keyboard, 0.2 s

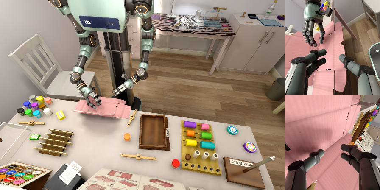R -314 770 595, 61 57 -56, 68 -73 0, 39, tips 0 -29 146, 12 27 147, -12 28 146. L -185 751 695, -80 50 -33, 13 69 71, 30, tips 0 24 146, 12 -23 146, -12 -23 147. Base. Camera 817, 1 74 67, 100 -1 0

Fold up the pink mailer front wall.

R> a5 r2 i10 e7 l5 L> a18 f29 w6 k1 q1 x1
